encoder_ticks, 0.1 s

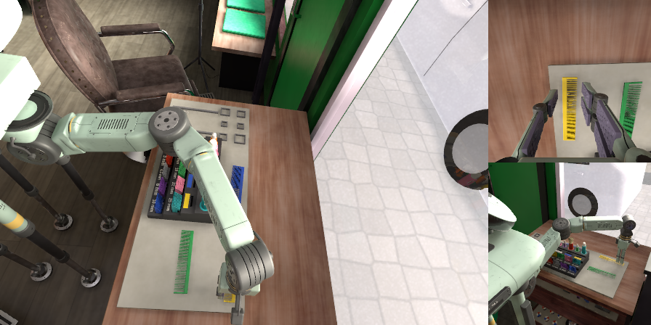R joints -5 106 93 68 74 93 28, 765 -311 59, 0 0 -100, -100 2 0, 40. Torso joints 608. Base. Camera 683 -438 798, 11 57 -81, 99 4 16
1990,3257,3107,2827,2885,3107,2367,40,608,0,0,2048

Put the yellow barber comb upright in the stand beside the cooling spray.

1989,3251,3110,2831,2889,3101,2365,40,608,0,0,2048
